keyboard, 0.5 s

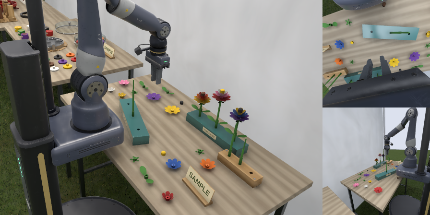R 16 603 1239, -1 100 1, -59 -1 81, 24. Base. Camera 876, 3 51 86, 100 -6 0

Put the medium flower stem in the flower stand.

> d100 f7 s59 e7 l1
